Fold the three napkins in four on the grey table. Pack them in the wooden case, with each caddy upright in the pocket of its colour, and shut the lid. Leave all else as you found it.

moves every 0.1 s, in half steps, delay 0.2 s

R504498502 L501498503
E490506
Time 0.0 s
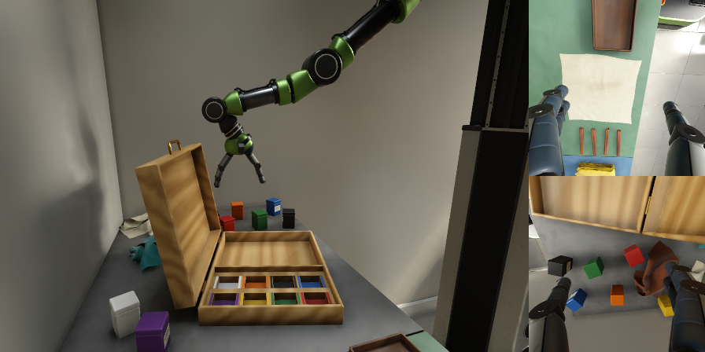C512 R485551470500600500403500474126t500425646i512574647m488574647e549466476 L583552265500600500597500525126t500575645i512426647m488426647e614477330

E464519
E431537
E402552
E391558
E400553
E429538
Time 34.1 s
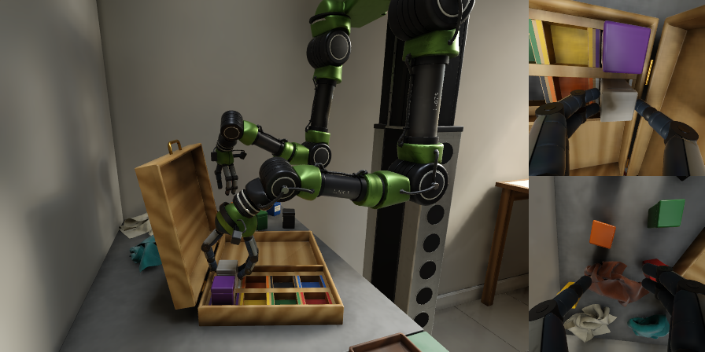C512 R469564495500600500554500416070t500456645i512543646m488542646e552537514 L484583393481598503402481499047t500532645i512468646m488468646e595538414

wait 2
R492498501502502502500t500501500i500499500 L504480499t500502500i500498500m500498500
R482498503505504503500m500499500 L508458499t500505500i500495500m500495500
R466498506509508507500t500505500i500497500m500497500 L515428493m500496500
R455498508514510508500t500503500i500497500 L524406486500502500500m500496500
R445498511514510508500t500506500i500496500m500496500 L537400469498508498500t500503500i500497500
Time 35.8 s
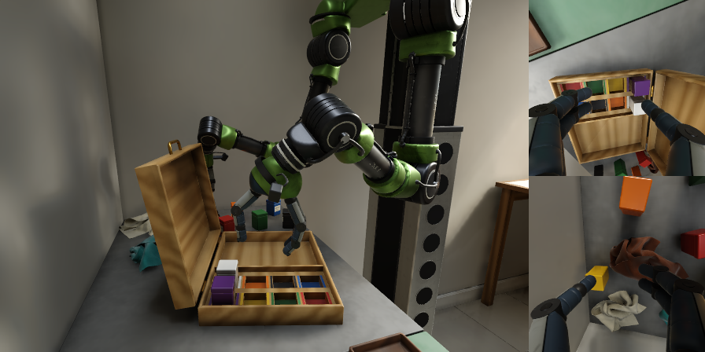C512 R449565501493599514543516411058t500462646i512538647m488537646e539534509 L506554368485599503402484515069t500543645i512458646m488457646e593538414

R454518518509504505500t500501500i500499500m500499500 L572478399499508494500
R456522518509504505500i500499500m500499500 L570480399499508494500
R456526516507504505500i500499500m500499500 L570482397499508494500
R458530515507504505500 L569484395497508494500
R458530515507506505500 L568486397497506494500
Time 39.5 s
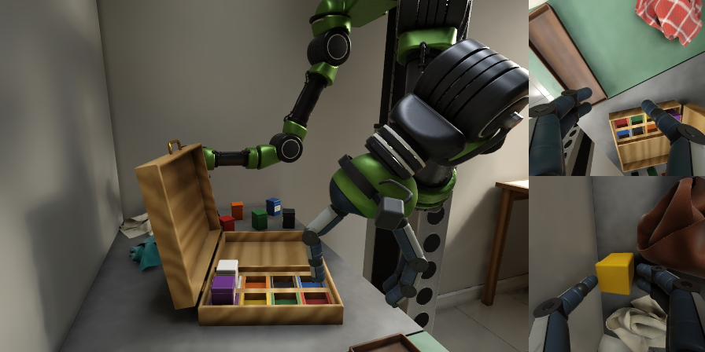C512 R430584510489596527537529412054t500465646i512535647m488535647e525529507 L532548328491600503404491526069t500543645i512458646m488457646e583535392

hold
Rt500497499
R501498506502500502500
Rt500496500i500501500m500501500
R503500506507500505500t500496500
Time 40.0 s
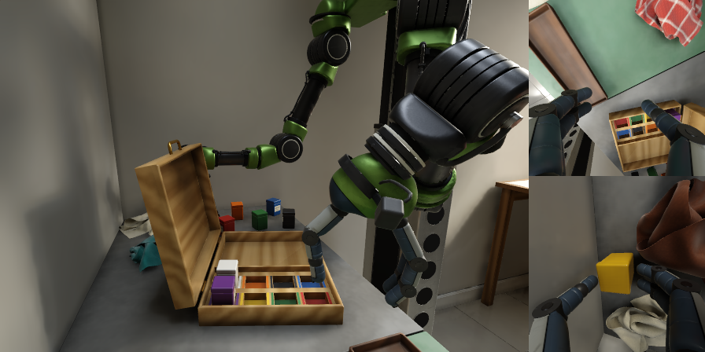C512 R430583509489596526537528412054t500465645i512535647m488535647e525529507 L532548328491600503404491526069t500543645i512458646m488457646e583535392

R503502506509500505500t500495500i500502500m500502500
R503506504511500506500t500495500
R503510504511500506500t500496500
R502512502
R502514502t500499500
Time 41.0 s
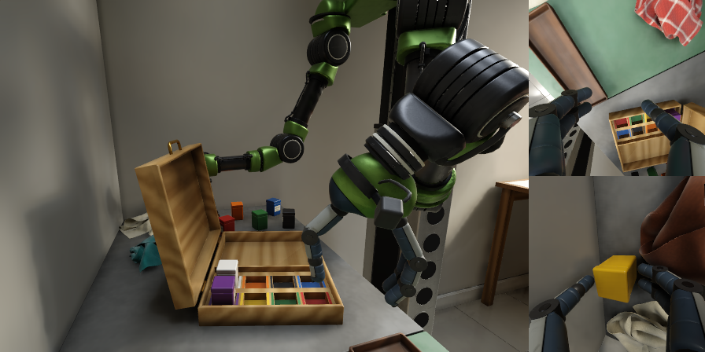C512 R431586510485593534536537414061t500459646i512537647m488537647e526529506 L532548328491600503404491526069t500543645i512458646m488457646e583535392

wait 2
Rt500505500i500495500m500495500
hold
Rt500505500i500495500m500495500
Rt500505500i500495500m500495500
Rt500505500i500495500m500495500
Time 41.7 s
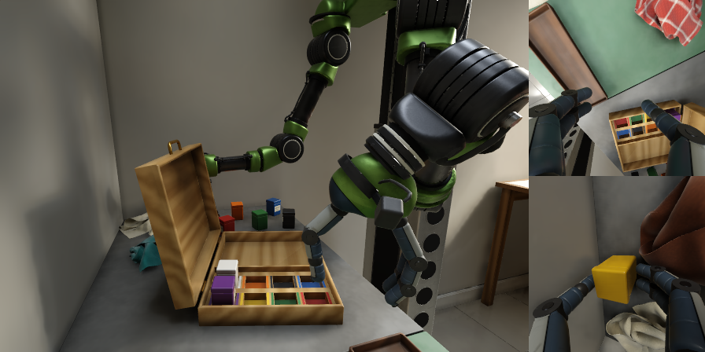C512 R431587510485593534536537414052t500465646i512533647m488533647e525529506 L532548328491600503404491526069t500543645i512458646m488457646e583535392

Rt500505500i500495500m500495500
Rt500502500i500499500m500499500
Rt500506498i500496499m500496499
Rt500510497i500493498m500493498
Rt500512497i500491498m500491498
Ri500490498m500490498
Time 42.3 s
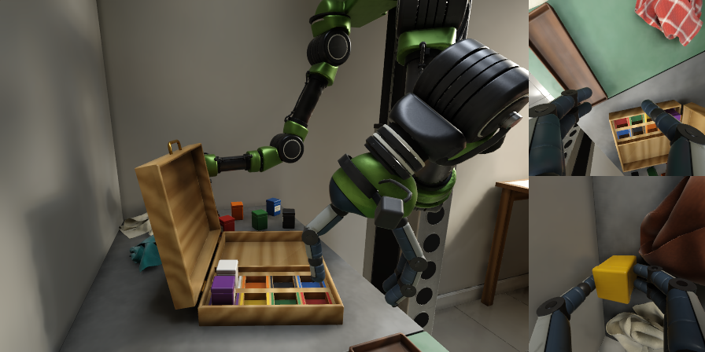C512 R431587510485593534536537414045t500468646i512531647m488531647e525529506 L532548328491600503404491526069t500543645i512458646m488457646e583535392

hold
hold
R504480497
R507456493
R519426481502498500500
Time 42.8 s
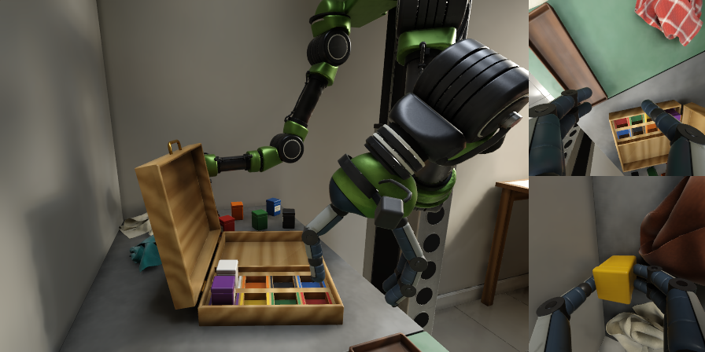C512 R431587510485593534536537414043t500470645i512530647m488530647e525529506 L532548328491600503404491526069t500543645i512458646m488457646e583535392

R534404472502496500500
R557400464502492500500
R580408458500488498500
R598424455500484498500
R609442451500482498500
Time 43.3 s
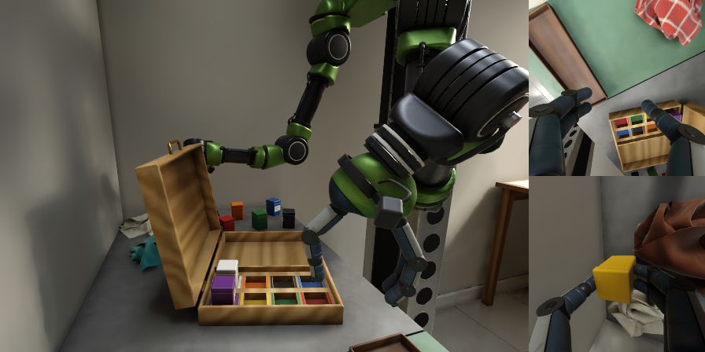C512 R434574506485593534537538415043t500470645i512530647m488530647e530531505 L532548328491600503404491526069t500543645i512458646m488457646e583535392

R616460444500478500500
R619474439500476500500
R620484433500474500500
R618488431500476498500
R618492429500476498500
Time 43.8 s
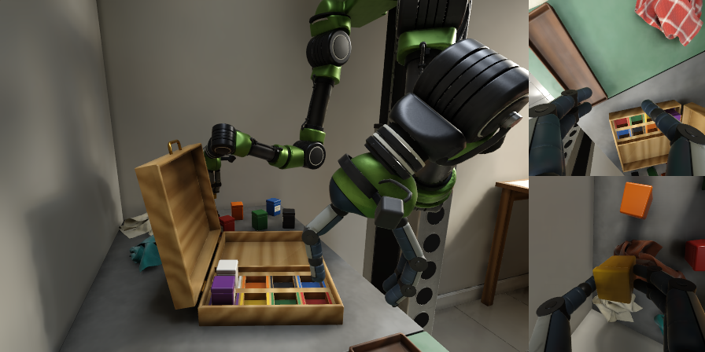C512 R457562494480593532549538422043t500470645i512530647m488530647e545536508 L532548328491600503404491526069t500543645i512458646m488457646e583535392

R615494426500476498500
R610496420500474498500
R605496413500474498500
R595496405500474500500
R588498398500472500500
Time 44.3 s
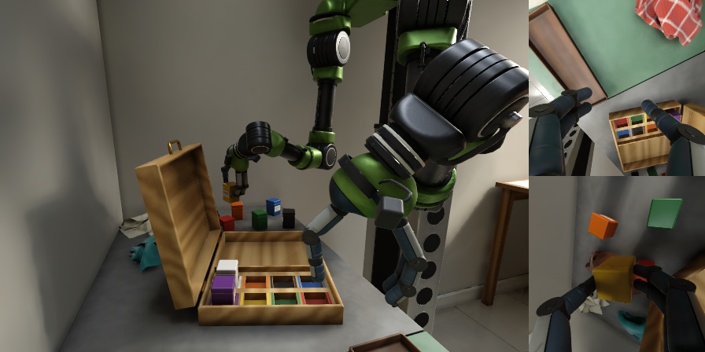C512 R478561479475593528562538431042t500470645i512530647m488530647e558538514 L532548328491600503404491526069t500543645i512458646m488457646e582535392

R579500389500470498500
R569500383498468498500
R562502378498468498500
R558500375498468498500
R554500375500468498500
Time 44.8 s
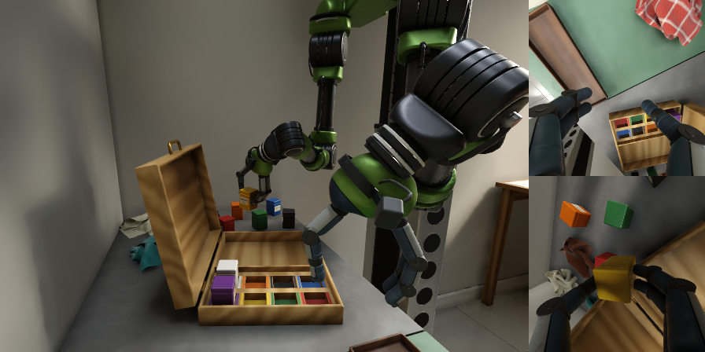C512 R494560458470592523574538445042t500470645i512529647m488530647e559538512 L532548328491600503404491526069t500543645i512458646m488457646e582535392

R552500374500468498500
R550500374498468500500
R550498374498468500500
R547498372498468500500
R543498373498466498500
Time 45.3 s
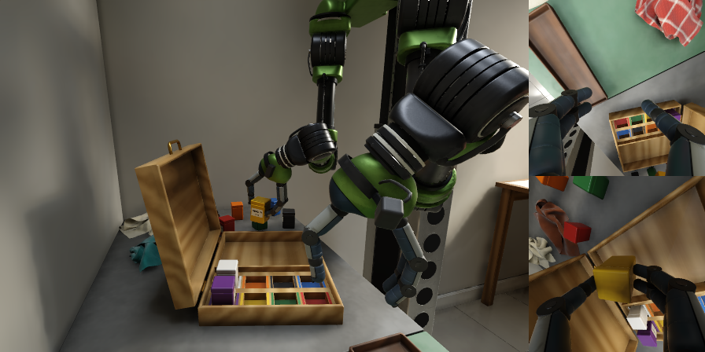C512 R503561433466593517584538461042t500470645i512529647m488530647e558536500 L532548328491600503404491526069t500543645i512458646m488457646e582535392

R533500371498468498500
R523504370498470498500
R508508369498472500500
R496514369498472500500
R482520371498472500500
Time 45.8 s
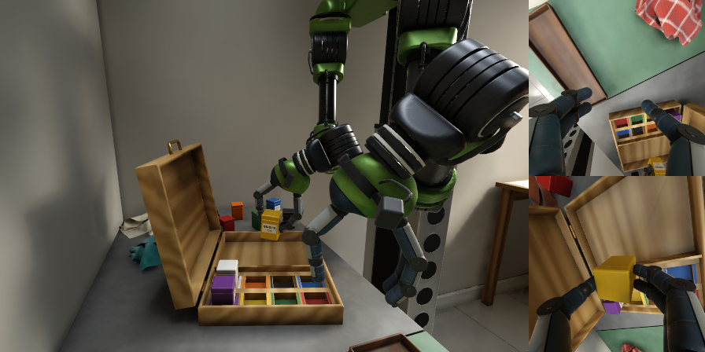C512 R510561407464593509590538480042t500470645i512529647m488530647e558531485 L532548328491600503404491526069t500543645i512458646m488457646e582535392

R473530377498472500500
R464550397498474498500
R460570420498478498500
R465580449
R473574474
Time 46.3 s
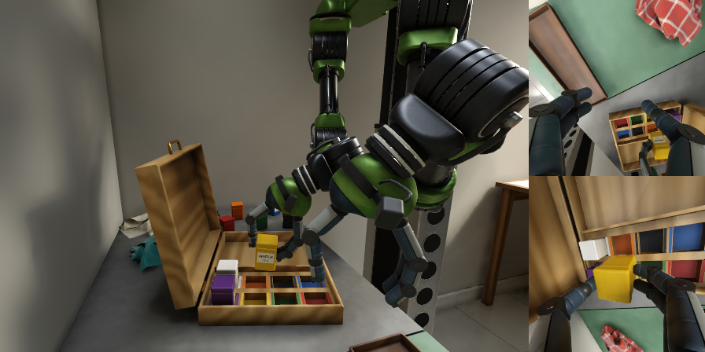C512 R506566385462593503592538495042t500470645i512529647m488530647e556522468 L532548328491600503404491526069t500543645i512458646m488457646e583535392

R484550491
R492526499
hold
hold
hold
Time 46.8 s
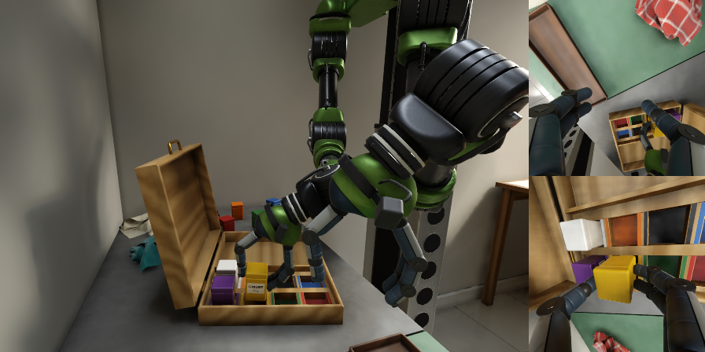C512 R501578378463593501593537500042t500470645i512529647m488530647e553518462 L532548328491600503404491526069t500543645i512458646m488457646e583535392

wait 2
R502500500
R502502498500498502500
R501504496
R501508496
R499510496
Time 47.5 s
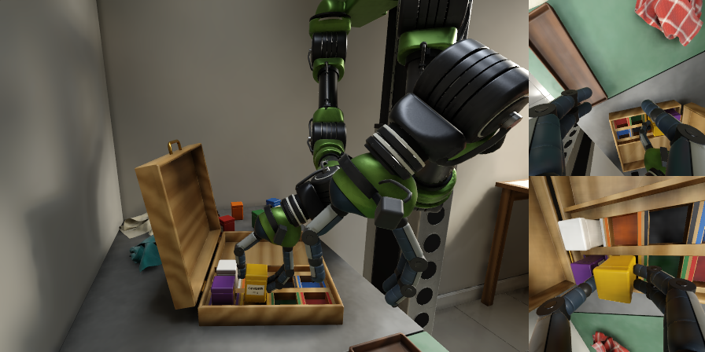C512 R501579378463593500593537501042t500470645i512529647m488530647e553517462 L532548328491600503404491526069t500543645i512458646m488457646e583535392

R500512498
R500512500
R502514502
R503514504
R503514504
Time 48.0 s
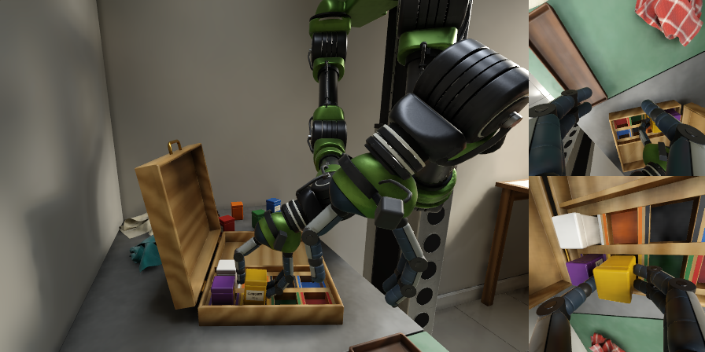C512 R500582377462593500593538501042t500470645i512529647m488530647e553516460 L532548328491600503404491526069t500543645i512458646m488457646e583535392

R501514504
R500510502
R500508502
hold
hold
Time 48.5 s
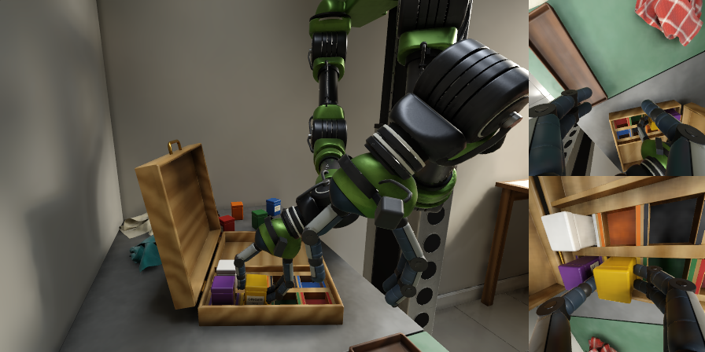C512 R500585377462593500593538501042t500470645i512529647m488530647e552515459 L532548328491600503404491526069t500543645i512458646m488457646e583535392

hold
R500498502
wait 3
Rt500509499
hold
Rt500507499i500492498m500492498
Rt500503499i500497499m500497499
